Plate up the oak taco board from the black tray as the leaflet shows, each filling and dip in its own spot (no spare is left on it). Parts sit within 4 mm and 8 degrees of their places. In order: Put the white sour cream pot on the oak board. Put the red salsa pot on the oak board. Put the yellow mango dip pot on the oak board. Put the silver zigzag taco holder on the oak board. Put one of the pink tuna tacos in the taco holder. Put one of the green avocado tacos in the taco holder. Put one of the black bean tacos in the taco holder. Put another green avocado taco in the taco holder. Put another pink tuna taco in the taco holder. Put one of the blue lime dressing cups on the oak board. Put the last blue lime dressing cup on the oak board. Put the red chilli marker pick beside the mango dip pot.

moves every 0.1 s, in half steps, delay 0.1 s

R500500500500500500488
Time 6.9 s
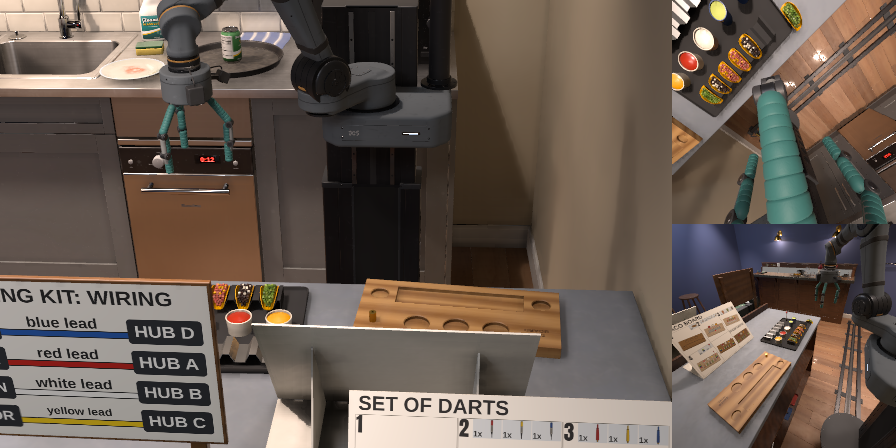C528 R420693686500600501401500510128e465599719

R500506493500498500500
R501514480500496500477
R504526462498492501500
R506538446498486501480
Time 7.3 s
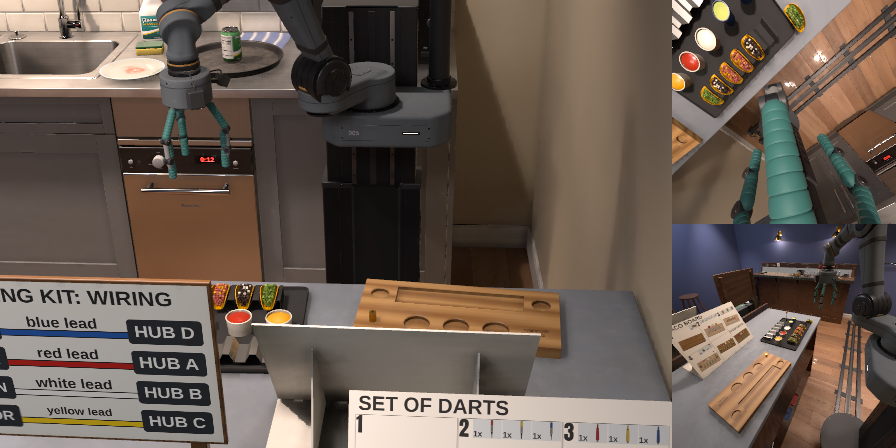C528 R420695683500600501400500508109e465600717

R506548435498484501500
R505554423497482502483
R506558417496480500500
R506560417496480500479
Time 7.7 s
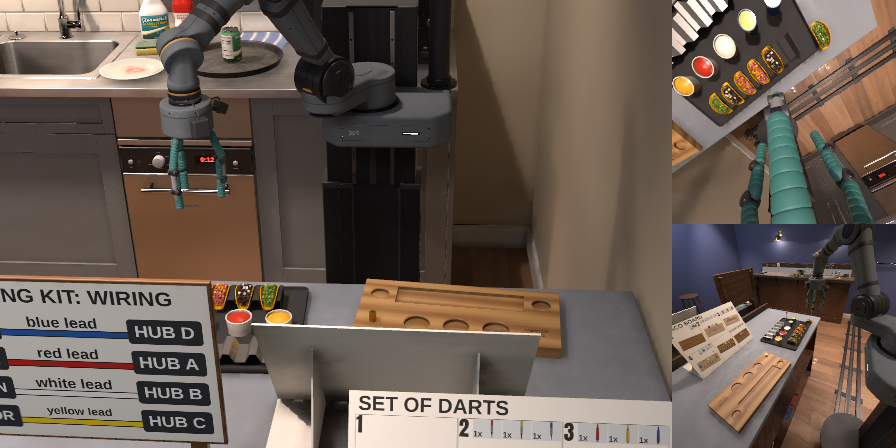C528 R422706668500600499400499495086e461605707

R506558417497480502500
R506558417495480503500
R506558417494480502500
R506558417494480502500
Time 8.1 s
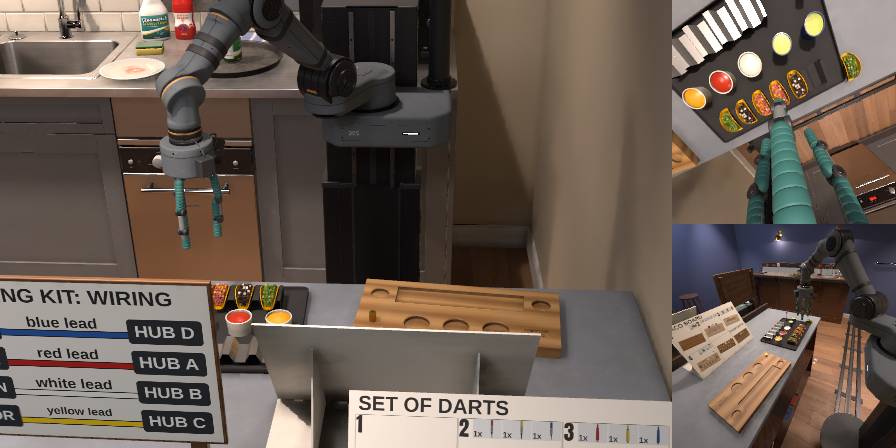C528 R423719650499600498402499480069e457615693

R506558417497482502500
R506560417497484502500
R506558425496484500500
R505552437494486502500
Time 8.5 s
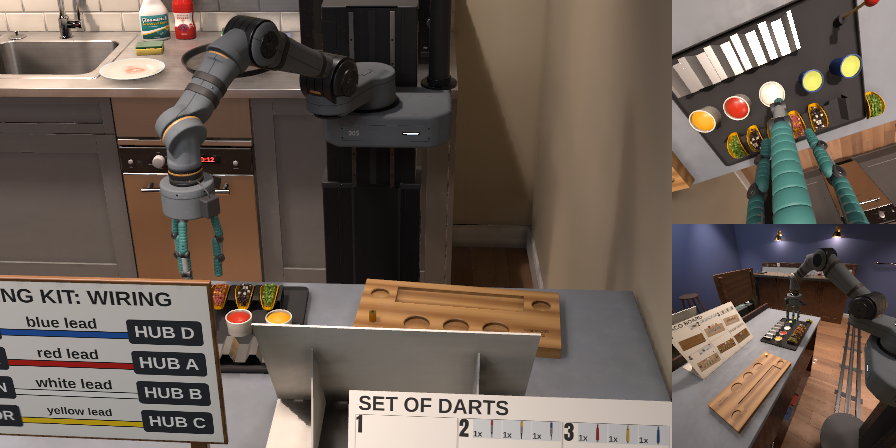C528 R425733633500600497405499467069e455629680

R501540454494488502500
R500528471497490502500
R499516487497494502500
hold
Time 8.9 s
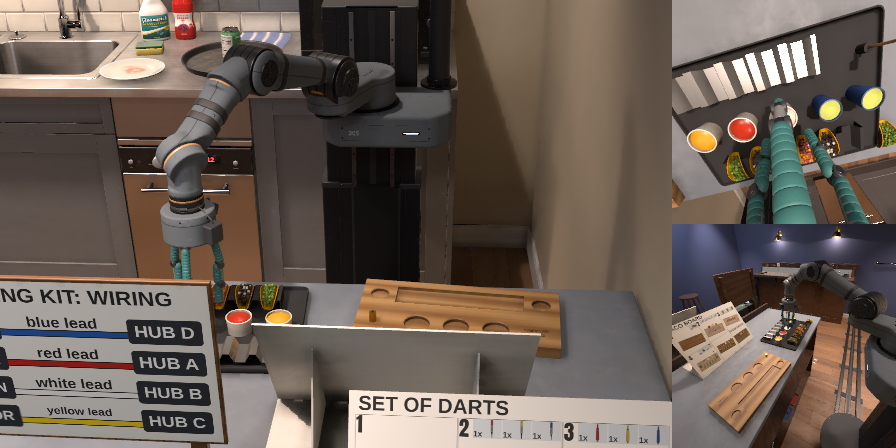C528 R425741624500600495409498460069e454641673

hold
R500498500
hold
R501506497
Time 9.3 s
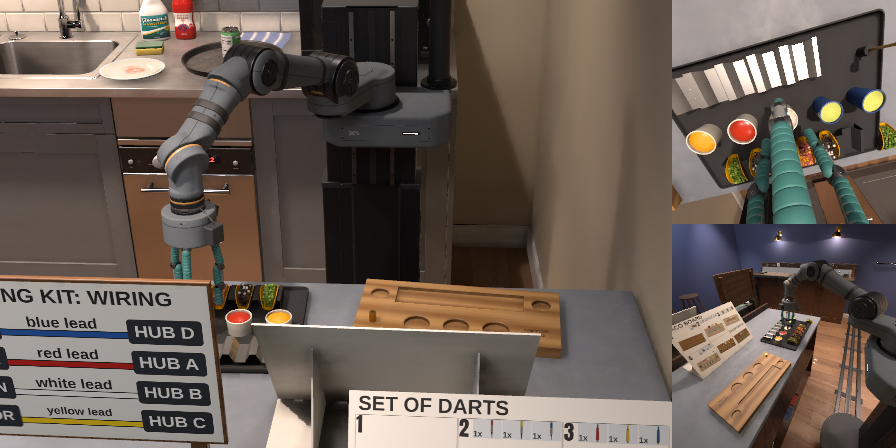C528 R425741624499600494409497459069e455641673

R501516497
R499526498
R499530498500498500500
R499530498
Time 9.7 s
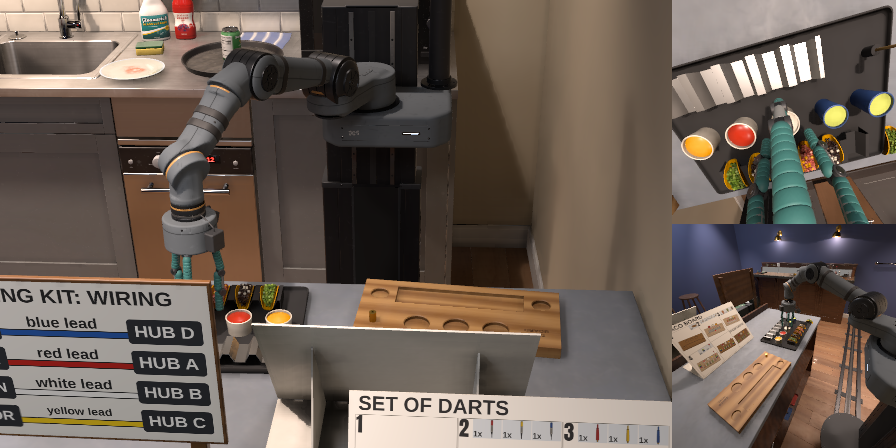C528 R425745624499600494409497459069e454643673

R499524498500500500500
R500516500
hold
hold
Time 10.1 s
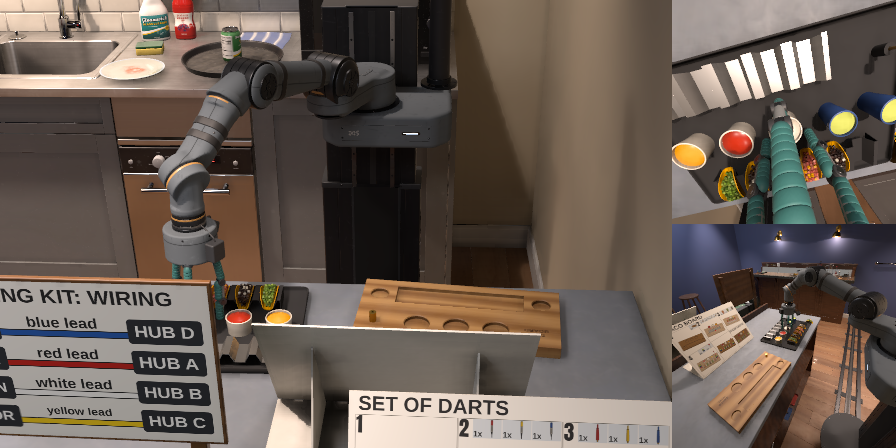C528 R425749624499600494409497459069e454647672

R500500500500500500477
hold
hold
hold
hold
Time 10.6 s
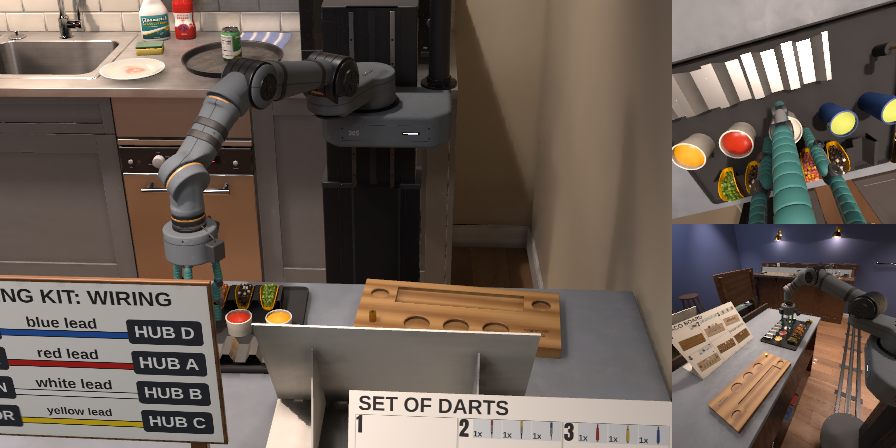C528 R425749624499600494409497459055e454647672

hold
hold
R500498500500500500493
R500498500500500500504
hold
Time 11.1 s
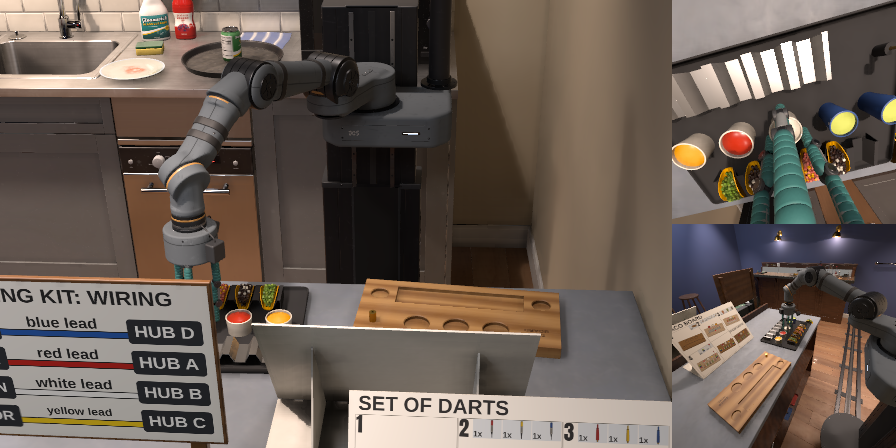C528 R425749624499600494409497459050e454647672

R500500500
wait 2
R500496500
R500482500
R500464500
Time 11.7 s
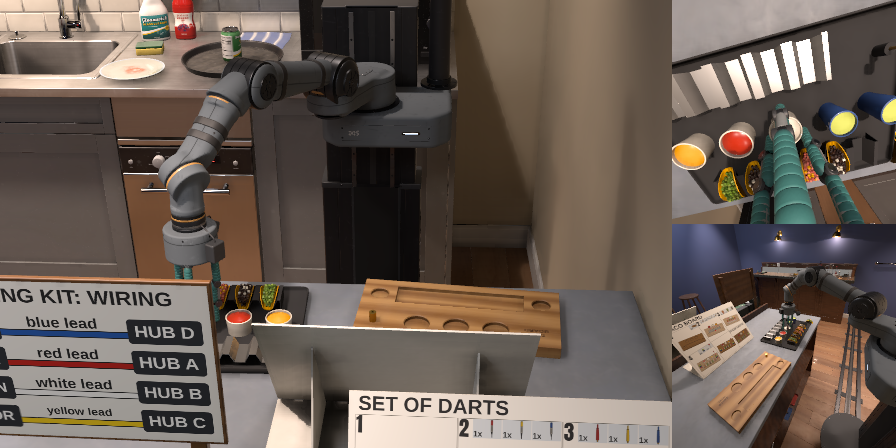C528 R425749623499600494409497459050e454647672

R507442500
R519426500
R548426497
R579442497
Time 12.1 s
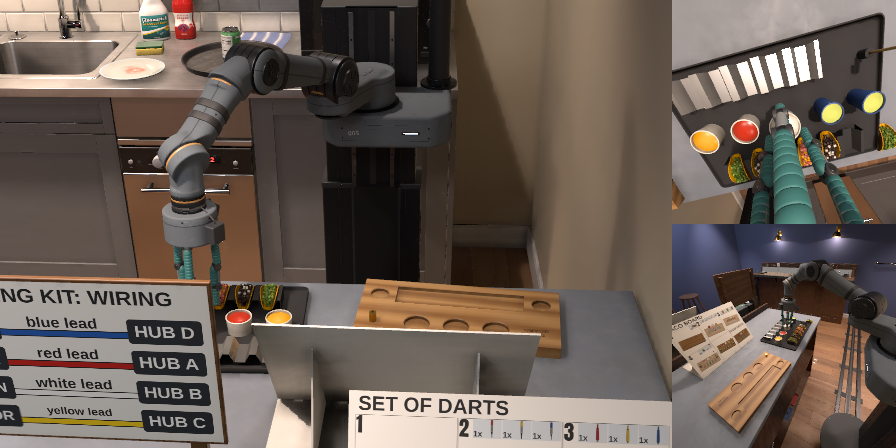C528 R427738623499600493409497459051e456639674

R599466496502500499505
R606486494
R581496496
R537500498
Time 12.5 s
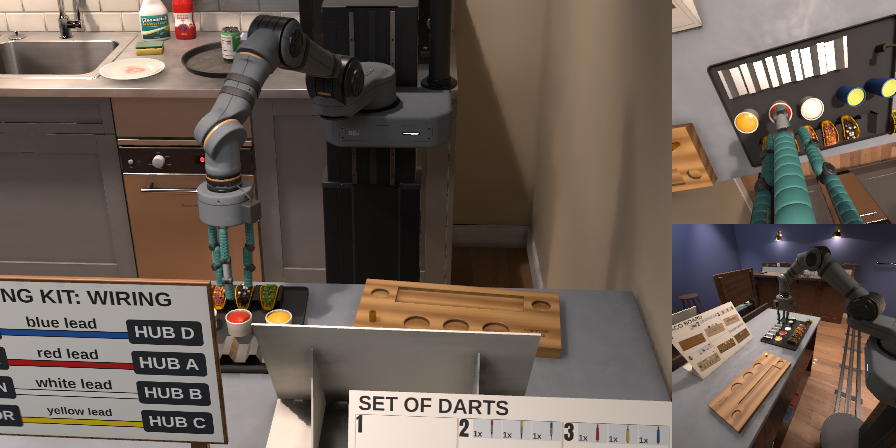C528 R446729622499600493409497459046e469627674

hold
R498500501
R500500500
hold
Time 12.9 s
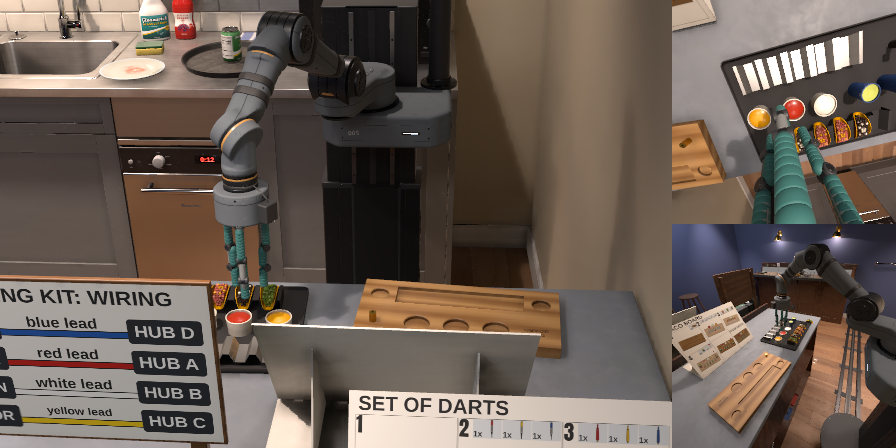C528 R451729622500600494409497459046e472626673

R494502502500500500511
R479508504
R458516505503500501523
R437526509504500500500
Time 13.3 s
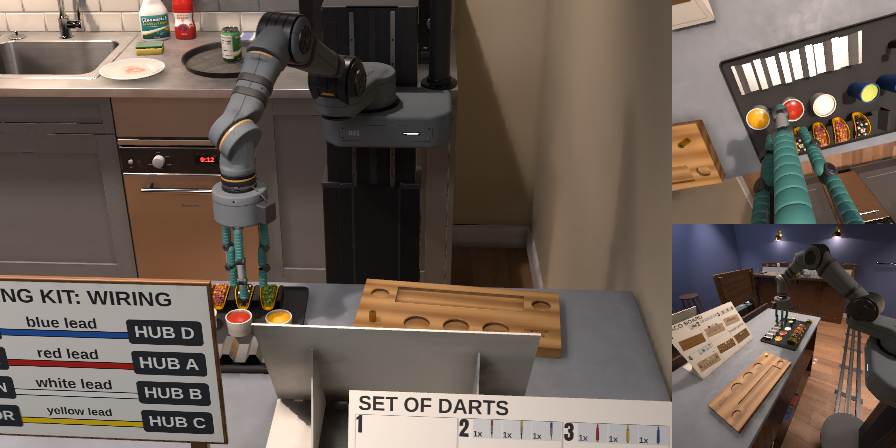C528 R449730622499600494409497459052e470626673

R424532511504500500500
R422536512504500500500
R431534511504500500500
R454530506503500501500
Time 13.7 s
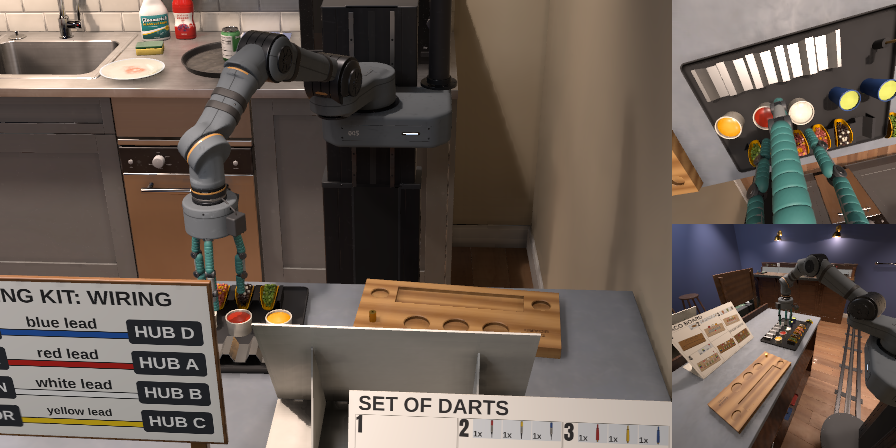C528 R434736625500600498409499459070e460636672

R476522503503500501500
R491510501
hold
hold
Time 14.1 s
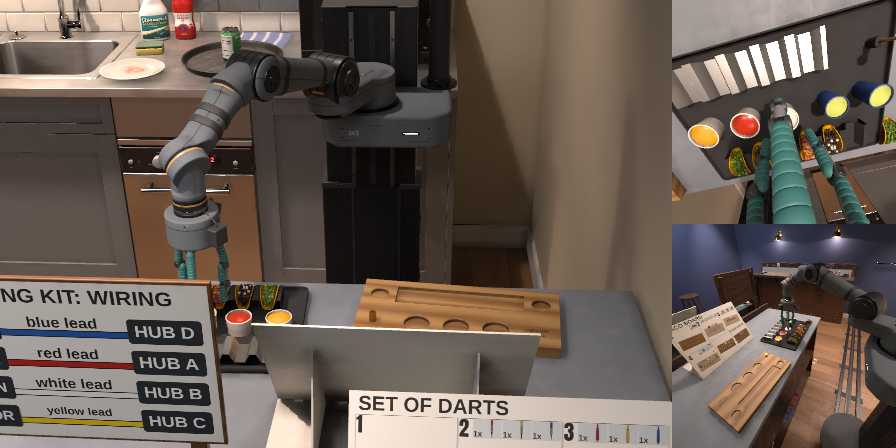C528 R427741626501600501409501459070e455644672

hold
R502510499
R502522499
R500530500
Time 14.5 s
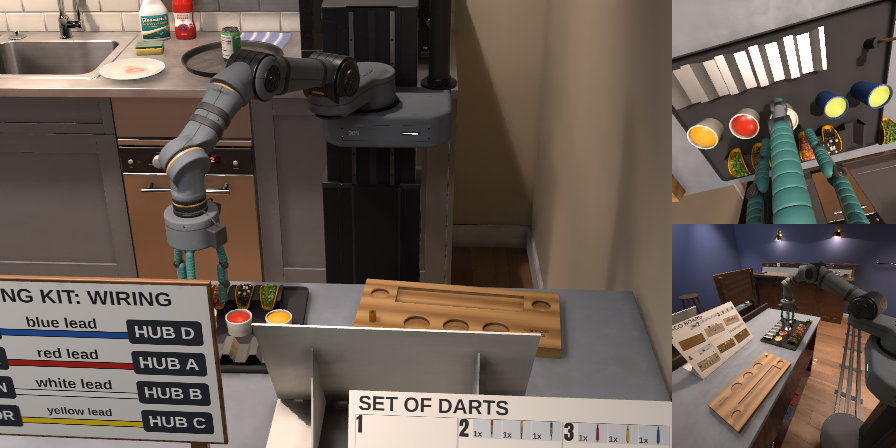C528 R427741626500600500409500459070e455644672

R499530498498500501500
R499526498
R500520500
R500512500
